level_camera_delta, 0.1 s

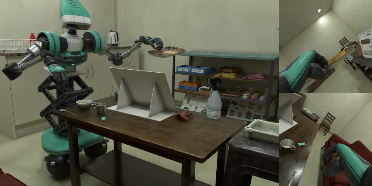R -429 285 1443, 18 97 -15, 63 -23 -75, 25, tips 15 26 124, 24 66 126, 6 66 125, -10 40 66, -22 39 60. L 148 117 2060, 43 73 -53, -37 68 63, 0, tips 17 -41 123, 22 -55 125, 4 -52 125, -11 -50 120, -27 -51 108. Base. Camera 1092, 0 22 98, 100 0 0

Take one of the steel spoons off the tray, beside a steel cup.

R531511540501495508495t500501500i500499500m501500500r500501500l501500500 L500499500500500500500t498478490i497523488m500505497r501507496
